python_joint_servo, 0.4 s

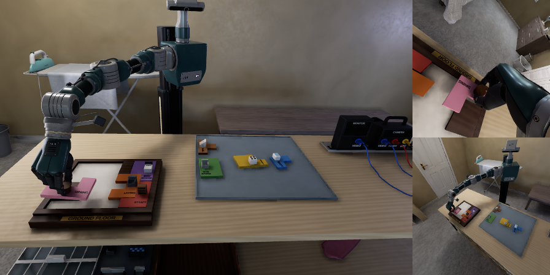R joints 86 63 -86 30 85 -57 0, 559 -705 92, -11 0 -99, 82 -56 -10, 9, tips 15 29 124, 16 61 125, 7 45 62, -10 42 56, -22 42 51. Torso joints 621. Base. Camera 1203 -732 531, -70 55 -45, 60 80 4
arm.servo_j([1.498, 1.108, -1.504, 0.521, 1.485, -0.990, 0.007])
arm.gripper.move(0.009)
arm.move_thumb(0.015, 0.029, 0.124)
arm.move_index(0.016, 0.061, 0.125)
arm.move_middle(0.007, 0.045, 0.062)
arm.move_ring(-0.010, 0.042, 0.056)
arm.move_little(-0.022, 0.042, 0.051)
torso.move(0.621)
base.move(0.000, 0.000, 0.000)

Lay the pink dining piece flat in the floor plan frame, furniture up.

arm.servo_j([1.450, 1.092, -1.487, 0.482, 1.506, -0.954, -0.018])
arm.gripper.move(0.000)
arm.move_thumb(0.016, 0.045, 0.120)
arm.move_index(0.018, 0.045, 0.119)
arm.move_little(-0.021, 0.042, 0.051)
